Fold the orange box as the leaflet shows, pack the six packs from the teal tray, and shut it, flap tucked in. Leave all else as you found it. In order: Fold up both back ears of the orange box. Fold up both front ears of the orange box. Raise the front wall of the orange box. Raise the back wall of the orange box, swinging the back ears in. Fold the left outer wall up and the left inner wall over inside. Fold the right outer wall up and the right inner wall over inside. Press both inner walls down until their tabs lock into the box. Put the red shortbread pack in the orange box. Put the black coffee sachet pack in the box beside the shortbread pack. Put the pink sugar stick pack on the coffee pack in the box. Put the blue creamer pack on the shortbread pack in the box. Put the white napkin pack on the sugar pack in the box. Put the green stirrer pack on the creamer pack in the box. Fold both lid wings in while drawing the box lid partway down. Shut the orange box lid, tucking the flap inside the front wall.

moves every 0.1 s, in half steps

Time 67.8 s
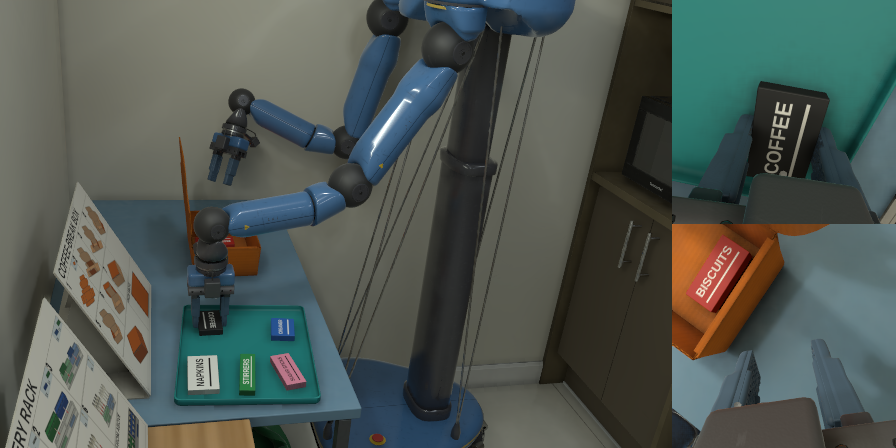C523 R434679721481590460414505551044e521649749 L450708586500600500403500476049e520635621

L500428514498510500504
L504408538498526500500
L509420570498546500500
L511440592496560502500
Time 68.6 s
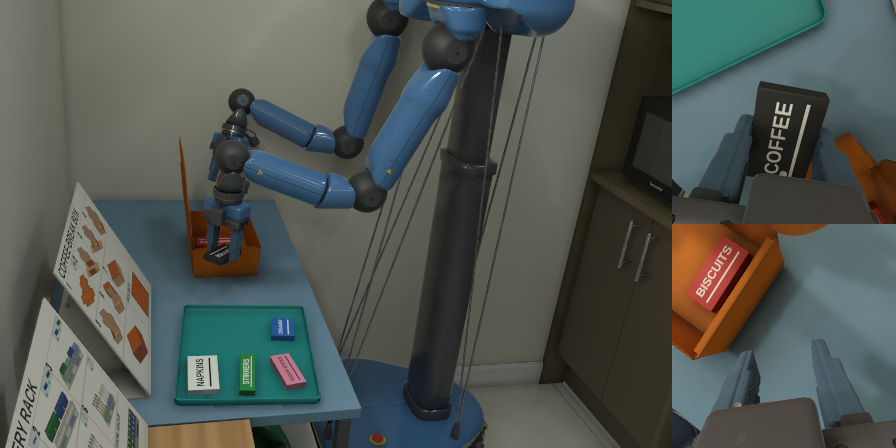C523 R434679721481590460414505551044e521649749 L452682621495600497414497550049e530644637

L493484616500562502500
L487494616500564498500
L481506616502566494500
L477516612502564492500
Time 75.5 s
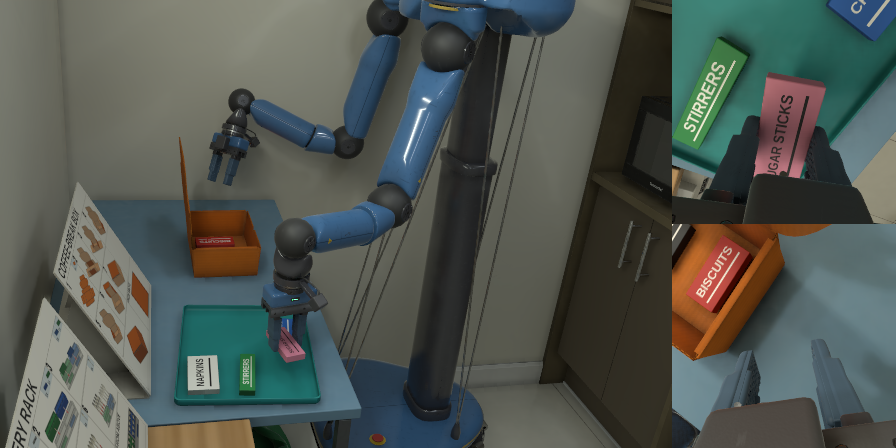C523 R434679721481590460414505551044e521649749 L491694554498600500587502549039e542643616

L451458604504460504500
L449466608504458504500
L447472608502460506500
L447474608502460506500
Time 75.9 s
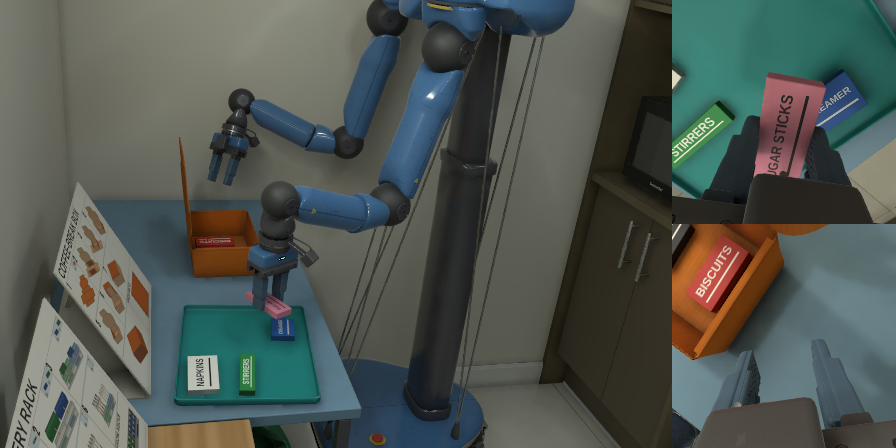C523 R434679721481590460414505551044e521649749 L480686577495600500568504573039e543646626

L449476610502460506500
L449480612502460506500
L449482612502462506500
L449486612500462506500
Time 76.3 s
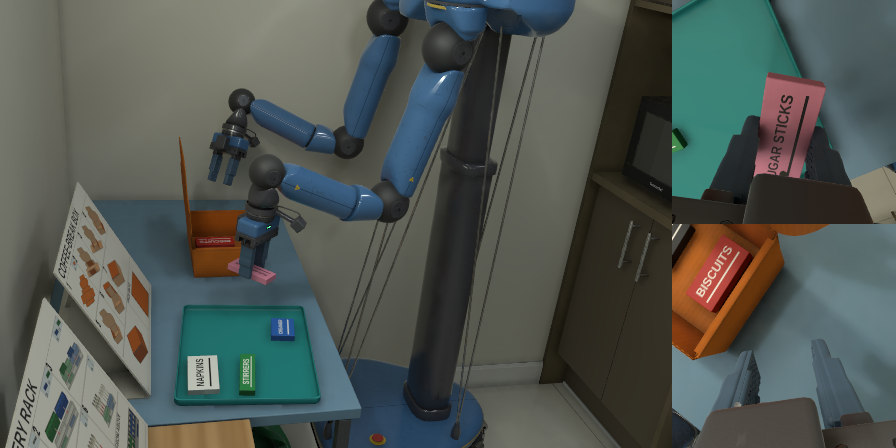C523 R434679721481590460414505551044e521649749 L470682598491600498546506589039e543648635

L449492612500460502500
L451496614502460500500
L453500614504462498500
L453506614504462496500
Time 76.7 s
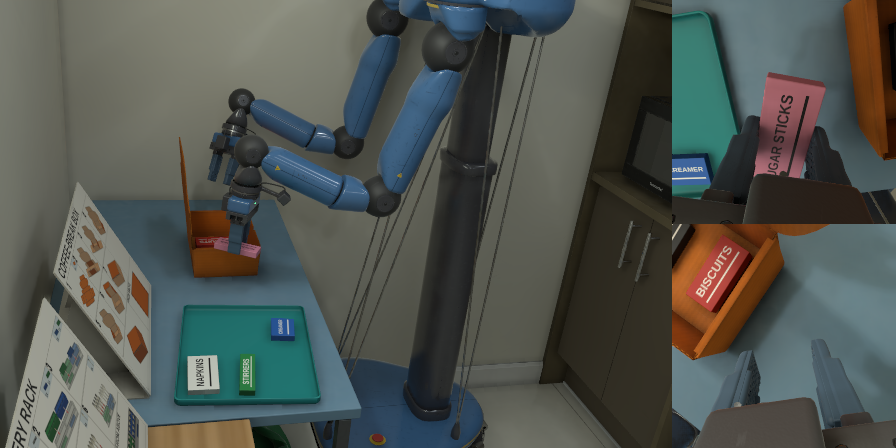C523 R434679721481590460414505551044e521649749 L459681623491599495518506598039e538647641

L453508614504460494500
L455512616506460494500
L457516616510460494500
L461518606510462492500
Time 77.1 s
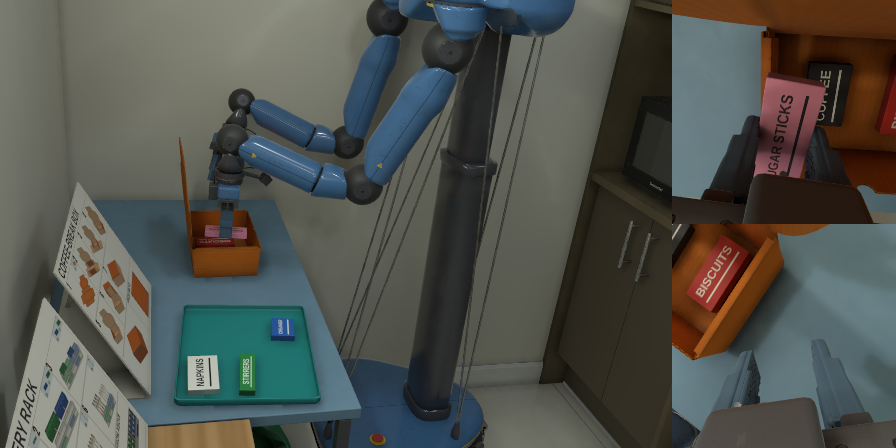C523 R434679721481590460414505551044e521649749 L448684652498600497484502599039e527643648

L477510566506476496500
L492502522
hold
L502498498502500500500
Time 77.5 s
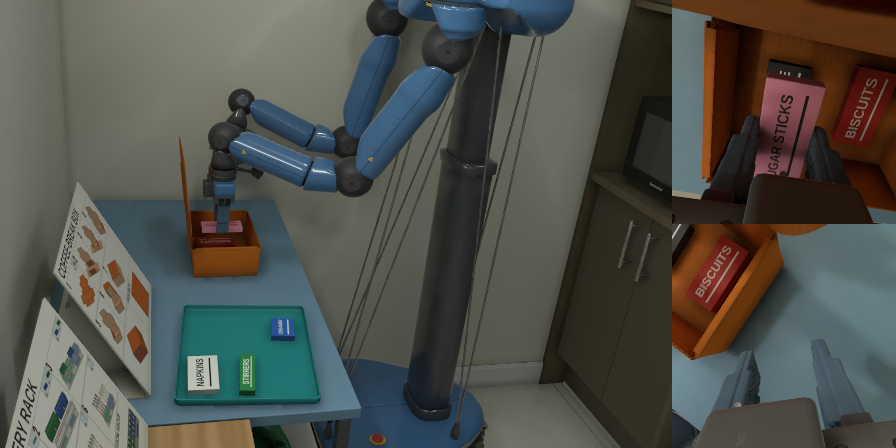C523 R434679721481590460414505551044e521649749 L445685660500600500474500597039e523640651

hold
L500506502
L498534502
L500564500
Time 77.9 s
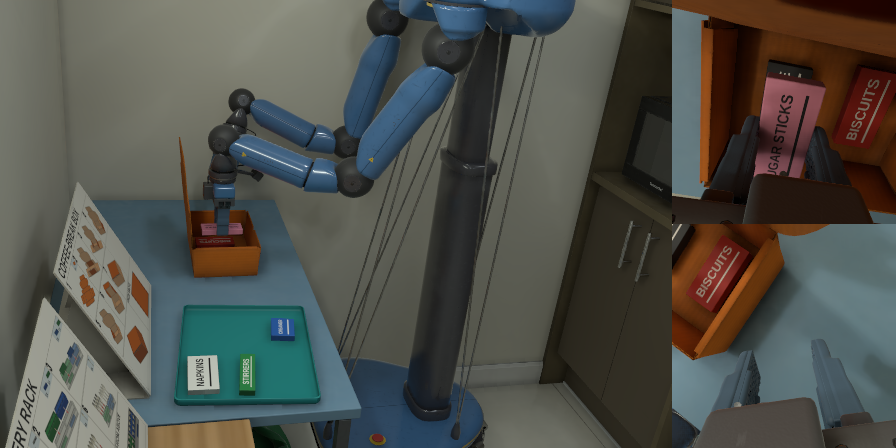C523 R434679721481590460414505551044e521649749 L445689660500600500474500597039e523641650

L502572498
L502566498
L500550500
L500532500500500500514
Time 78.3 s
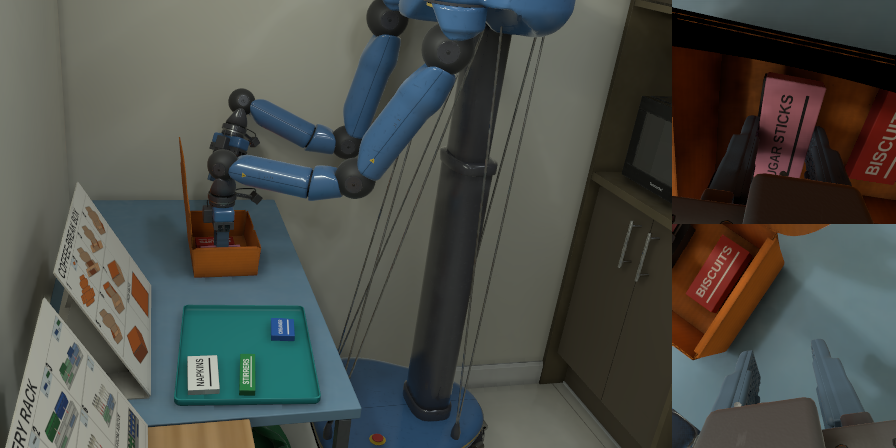C523 R434679721481590460414505551044e521649749 L445703660500600500474500597039e524641650

L500514500500500500511
hold
hold
L502500500
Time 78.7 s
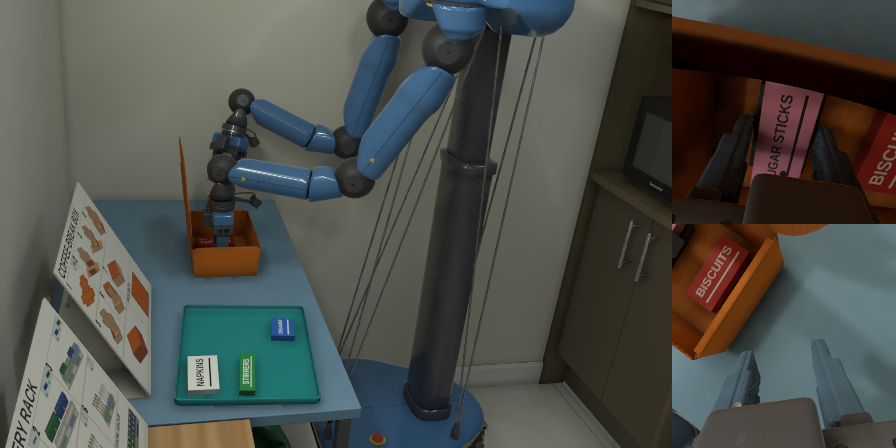C523 R434679721481590460414505551044e521649749 L445705660500600500474500597050e524641650

hold
L500490500
L500448500
L502408498500498500507
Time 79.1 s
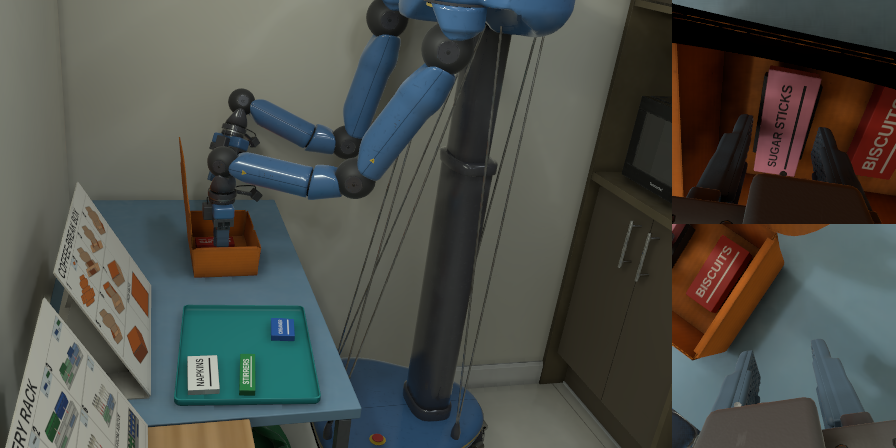C523 R434679721481590460414505551044e521649749 L445697660500600500474500596050e524641650

L514402478500484504500
L528420452502470506516
L543454426502456506500
L555486408502444506521
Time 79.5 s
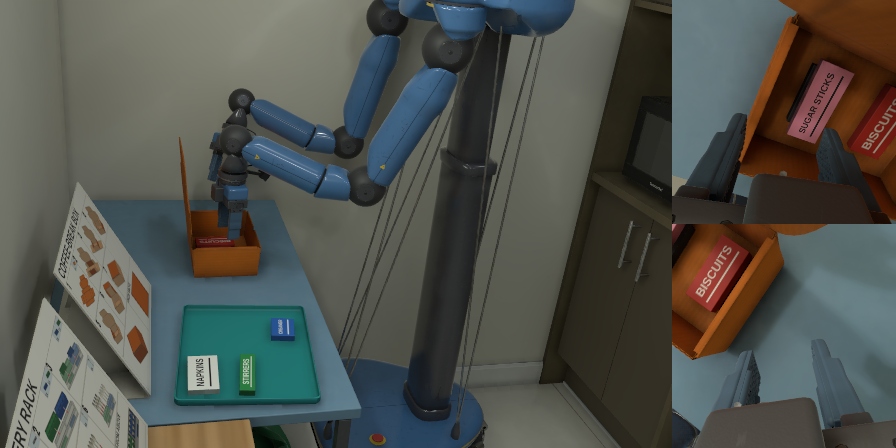C523 R434679721481590460414505551044e521649749 L452683648495600501449497586067e530644647

L559504400502442504500
L561510400500444500503
L561514402498444498500
L559516404498446498500
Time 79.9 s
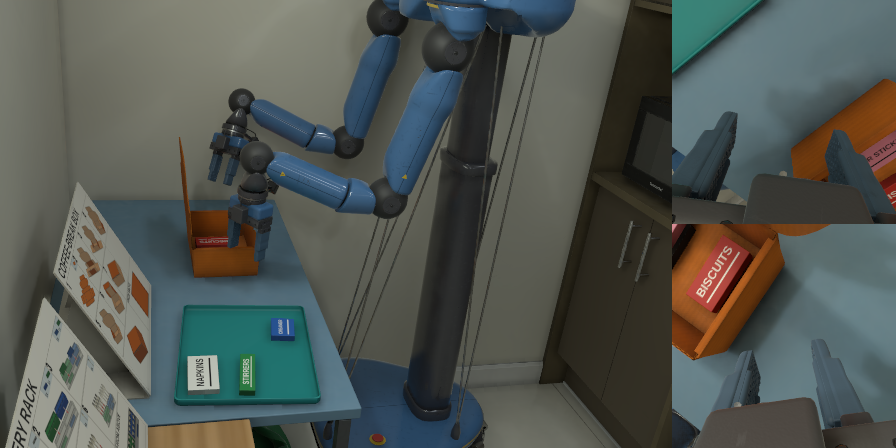C523 R434679721481590460414505551044e521649749 L465686626494600499418496557075e543648641

L559516404500446498500
L561516402500446496500
L561516402502446496500
L561514404502448496500
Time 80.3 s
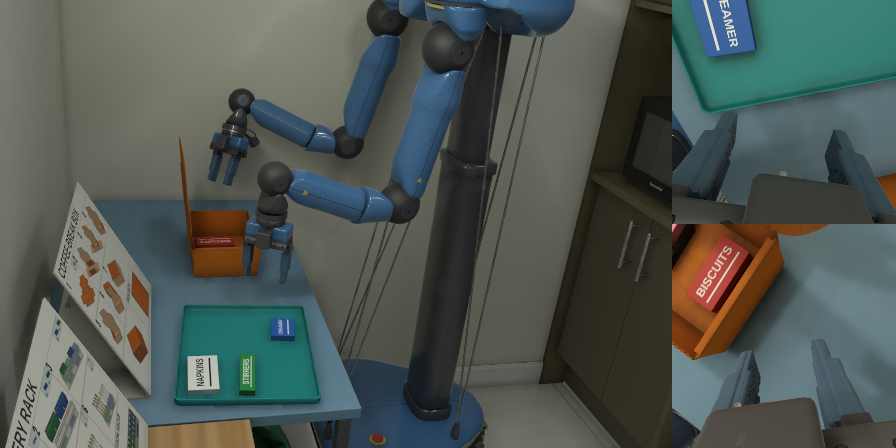C523 R434679721481590460414505551044e521649749 L479689604497600499402497519075e550650638

L561514404502448494500
L557514412502450494500
L536508446502468496500
L512502482
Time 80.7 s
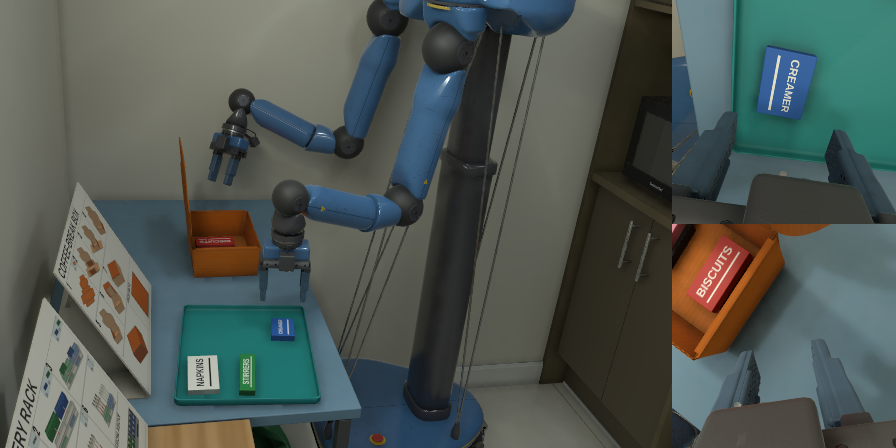C523 R434679721481590460414505551044e521649749 L488691589500600501401500489075e552650635

hold
hold
L502528486498502500495
L504554474498504500494
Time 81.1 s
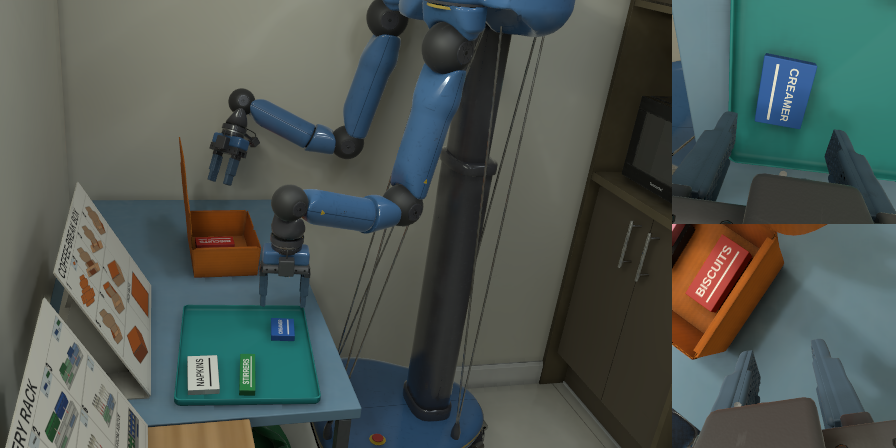C523 R434679722481590460414505551044e521649749 L489696587500600500400500491075e551650635

L504558476
L502548484500502500504
L502542494
L500536500498500500475
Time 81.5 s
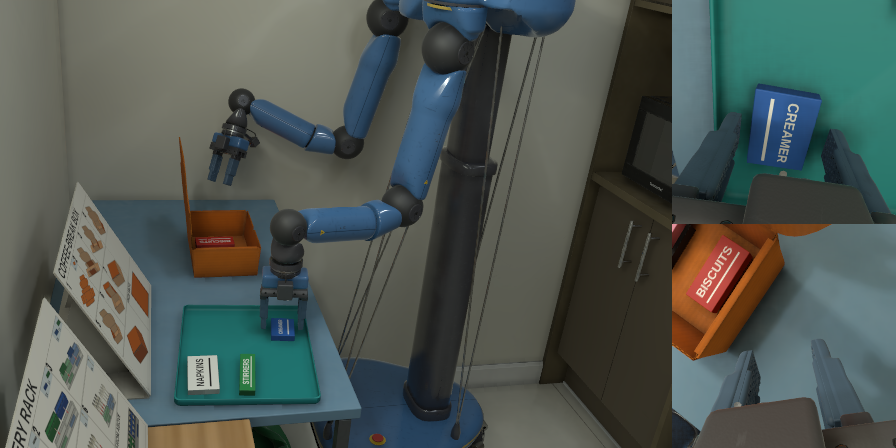C523 R434679721481590460414505551044e521649749 L489706584500600500400501492069e551649634

L500522500
L500506500
hold
hold
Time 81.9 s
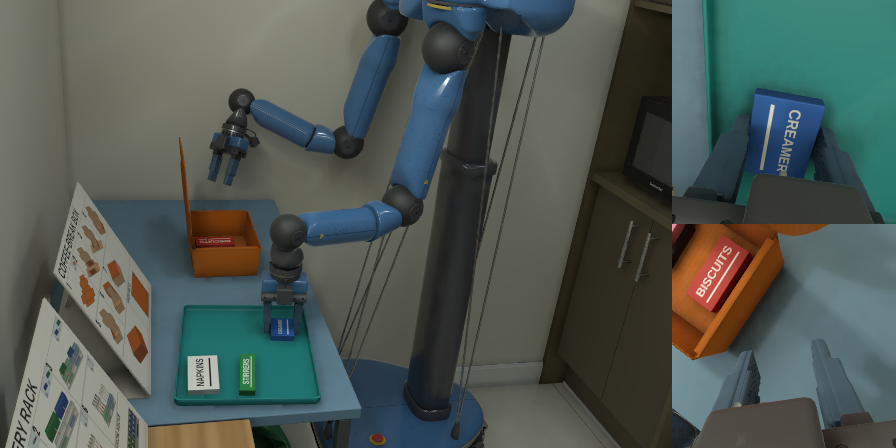C523 R434679721481590460414505551044e521649749 L489708584501600499400500492050e551650634

hold
hold
hold
L500492502500502500493
L496450510500506502500
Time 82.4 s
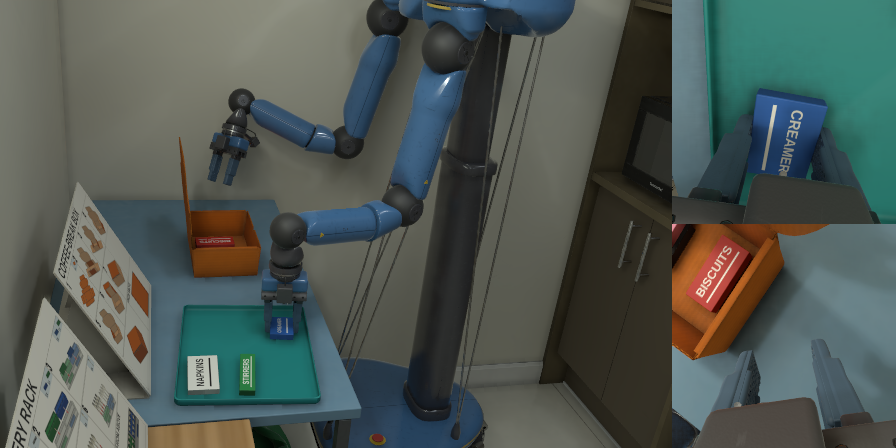C523 R434679721481590460414505551044e521649749 L489706585500600499400500493049e552650634

L488408522500510502500
L470414554498524504500
L455440586496540504500
L447460604496544504500
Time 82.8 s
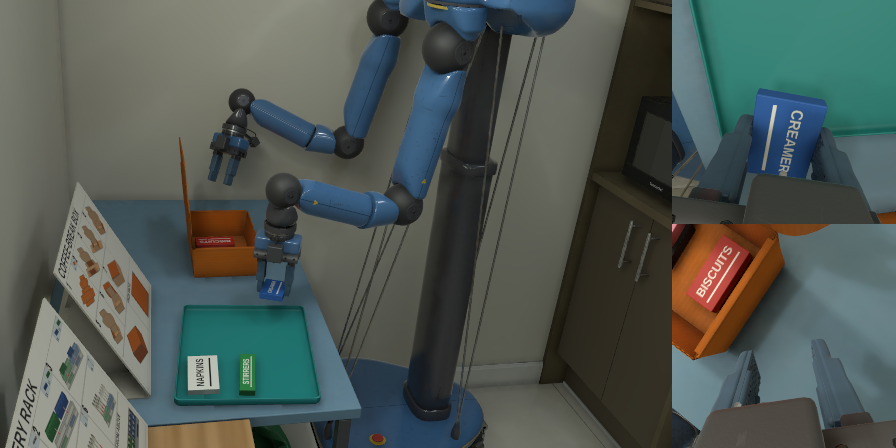C523 R434679721481590460414505551044e521649749 L481690599497600497401497515049e552650637

L443472608498544506500
L443478610500544504500
L443480610502544504500
L443482610502544504500
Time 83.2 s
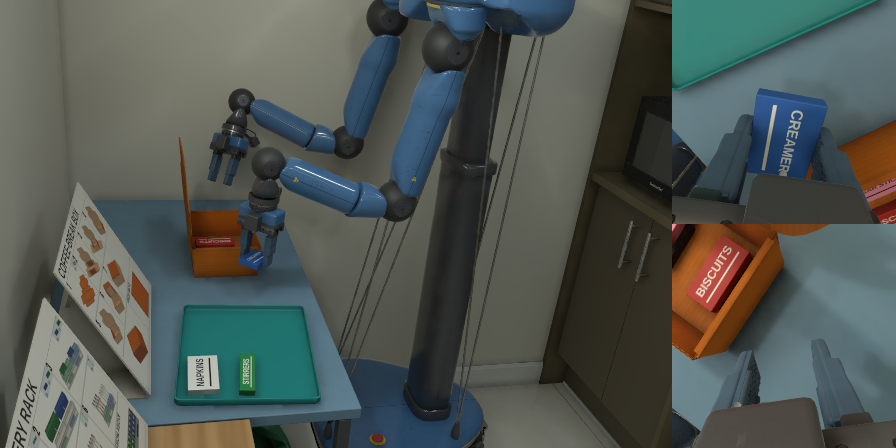C523 R434679721481590460414505551044e521649749 L469685623493600498412495547049e548650641

L443486610502542502500
L443490610502542500500
L443492612502544500500
L443496614502544498500
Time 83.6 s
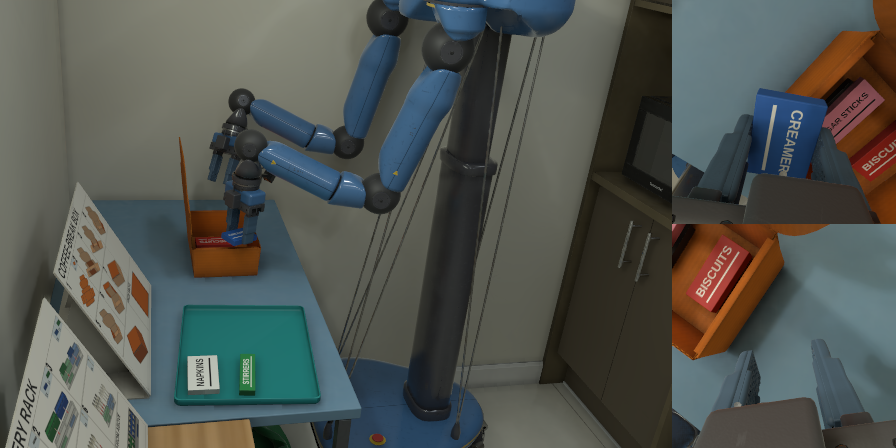C523 R434679721481590460414505551044e521649749 L456683647493600500432495573049e539647645

L445500614500544496500
L445504612500544496500
L445506612500544494500
L447508614498544494500
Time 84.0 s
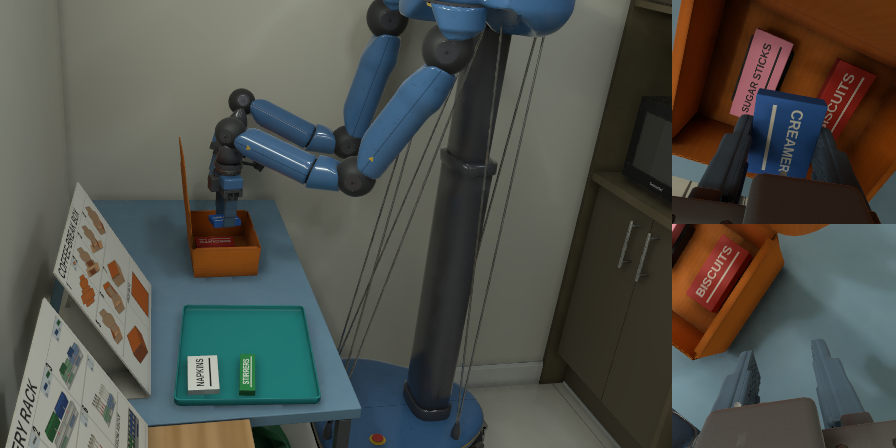C523 R434679721481590460414505551044e521649749 L444685672498600501459498591049e524641653

L451510606496542494500
L471506566498526496500
L490500522
L500498502502502502500
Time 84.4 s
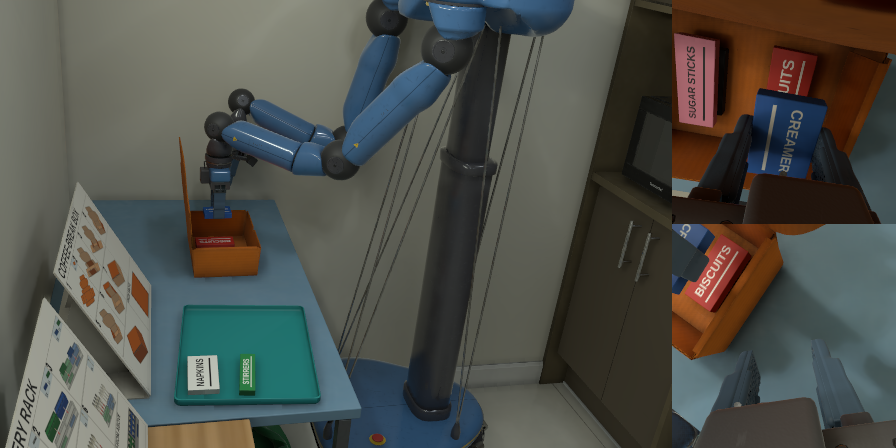C523 R434679722481590460414505551044e521649749 L439686684500600499474501597049e515634661

hold
L500504498
L498534500
L498564502
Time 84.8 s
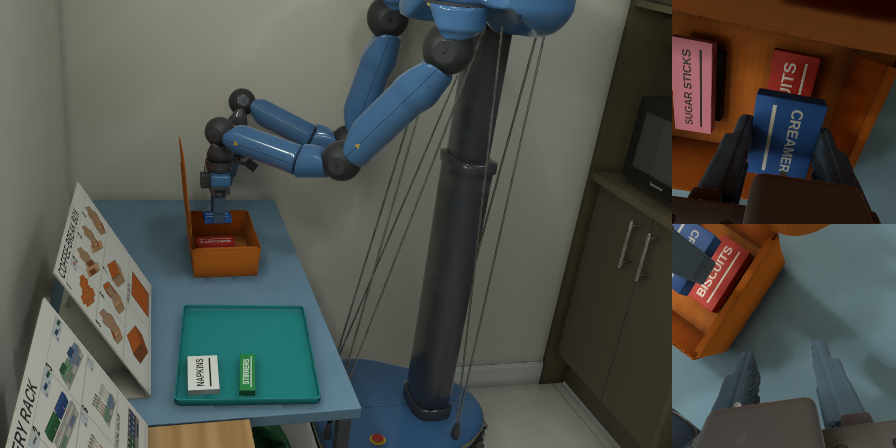C523 R434679721481590460414505551044e521649749 L439691683500600500474500597049e515634661

L500572502
L502564502
L502546500500502500500
L500530500500502500514
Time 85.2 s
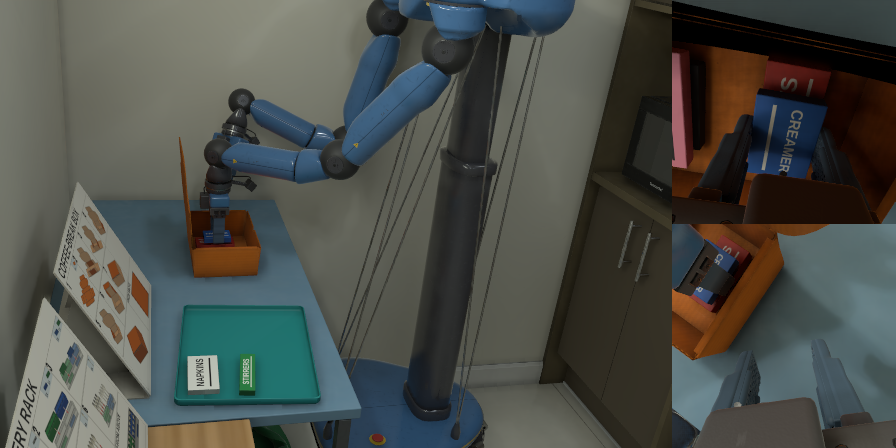C523 R434679721481590460414505551044e521649749 L439703684501600499475501597049e514634661

L500514500500500502511
hold
hold
hold
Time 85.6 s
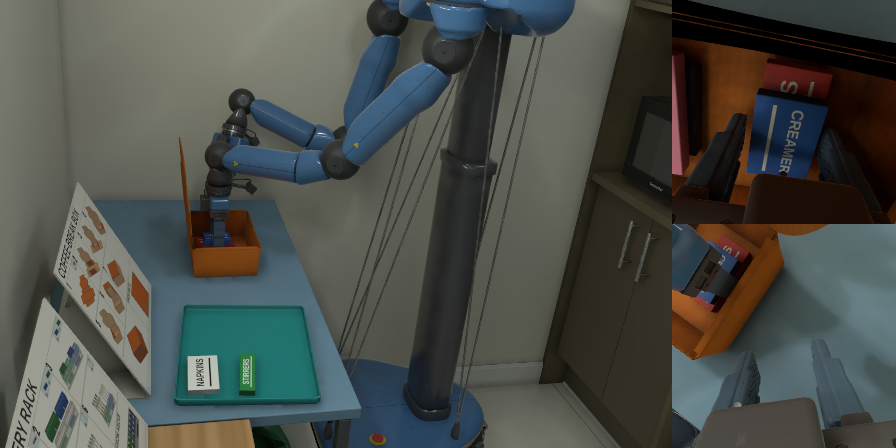C523 R434679721481590460414505551044e521649749 L439705684500600499475500597060e515634661

hold
L500490500
L500444500
L502400492500498500500
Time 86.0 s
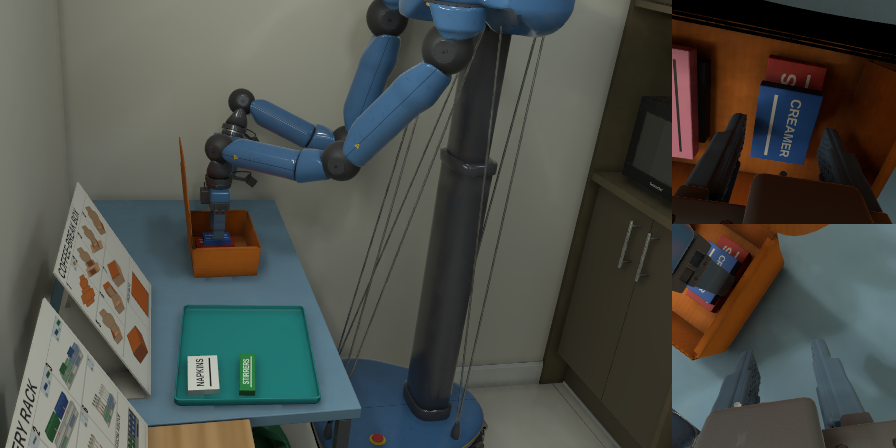C523 R434679721481590460414505551044e521649749 L439700684500600500475500597060e515634661

L512404456500486504505
L521432416498474506506
L527460390496468508500
L529476378496464510510
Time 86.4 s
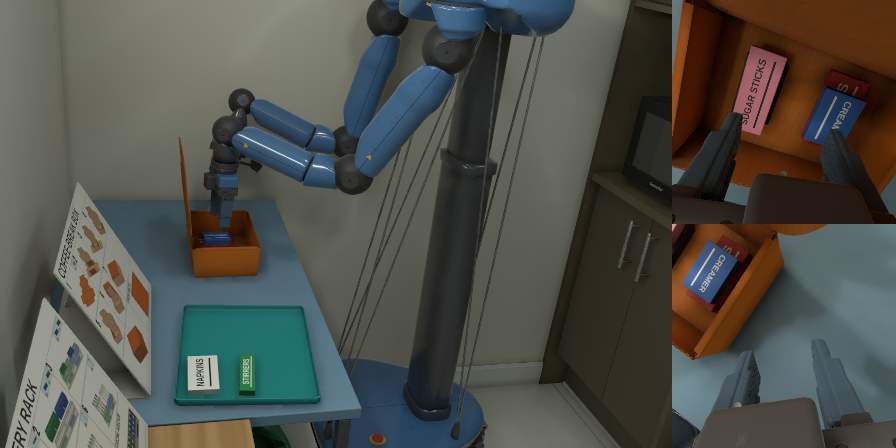C523 R434679721481590460414505551044e521649749 L443683664494600498456499590070e523640654

L529484376494462510500
L529488376492462508504
L525494374492462508500
L523496374492460508504
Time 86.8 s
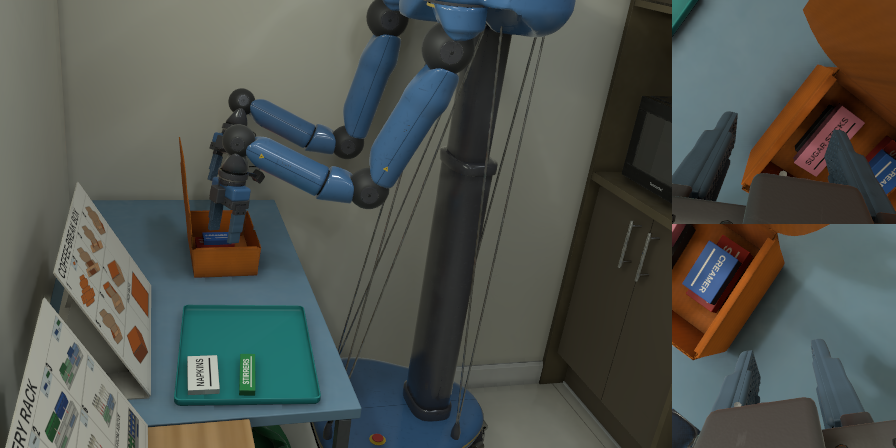C523 R434679721481590460414505551044e521649749 L449681637488599490432499573078e532645645

L521500374492460508500
L517504372490460508503
L513508372488458506500
L509512372488458504500
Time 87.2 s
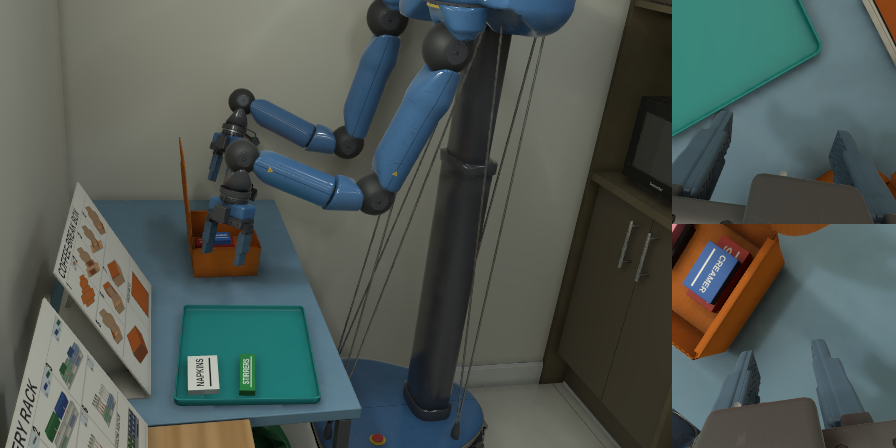C523 R434679721481590460414505551044e521649749 L452682609488597480413499549081e535646639

L505514374488460504500
L503516374488458504500
L503514372488458502500
L503514372488458502500
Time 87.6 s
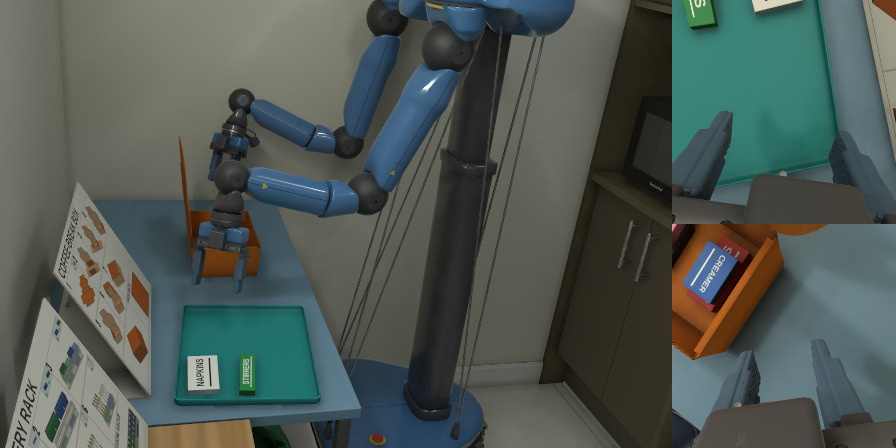C523 R434679721481590460414505551044e521649749 L453686581494595469402500519081e530643631

L501514374488458502500
L499514374488458500500
L499514374488458500500
L499512382490462500500
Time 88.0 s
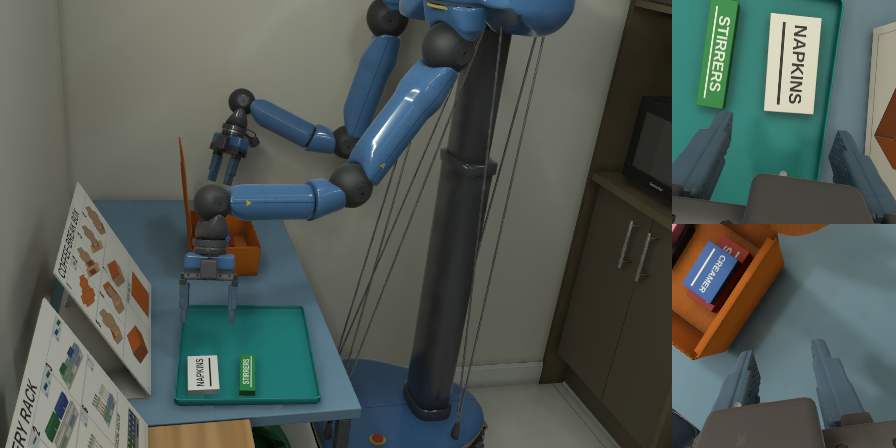C523 R434679721481590460414505551044e521649749 L453689553506592461401500487081e520634619

L501506428494478500500
L500500476496492500500
hold
L500496502
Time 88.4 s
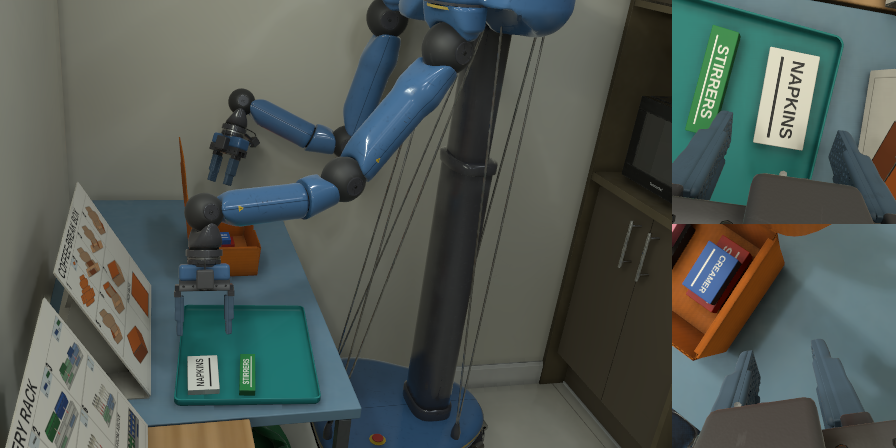C523 R434679721481590460414505551044e521649749 L453690547509591460402500480081e515629613

L502504500500502500494
L504528482
L506550468500500502492
L506554470500500502500
